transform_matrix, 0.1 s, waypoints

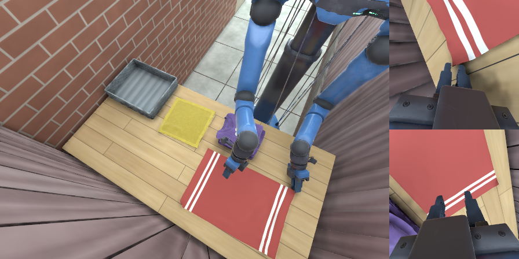R 624 -51 167, 34 -1 -94, 91 -25 33, 40. L 499 274 28, 55 44 -71, -54 -46 -71, 14. Base. Camera 828 -82 977, -34 -23 -91, -50 86 -3
right matrix: 0.239 0.909 0.343 0.624 0.968 -0.252 -0.005 -0.051 0.081 0.333 -0.939 0.167; gripper: 0.040
left matrix: 0.637 -0.535 0.554 0.499 -0.770 -0.464 0.438 0.274 0.023 -0.706 -0.708 0.028; gripper: 0.014
base: 0.000 0.000 0.000

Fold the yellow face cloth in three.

right matrix: 0.249 0.906 0.342 0.624 0.965 -0.264 -0.004 -0.050 0.087 0.331 -0.940 0.167
left matrix: 0.634 -0.537 0.556 0.484 -0.773 -0.462 0.435 0.282 0.024 -0.706 -0.708 0.031; gripper: 0.030
base: 0.001 0.000 0.000
